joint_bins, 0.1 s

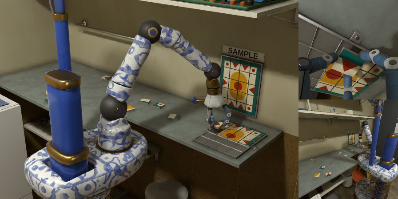R joints 4 26 -25 107 13 43 -40, 485 -204 51, 10 -9 -99, 99 9 10, 50, tips 0 -30 145, 30 16 146, -31 17 146. Torso joints 513. Base. Camera -816 -1154 838, 63 67 -39, 73 -68 1

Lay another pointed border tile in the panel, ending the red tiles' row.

129 130 129 129 129 125 127 64 128 128 128 128 128 128 128 128 128 128 128 128 128
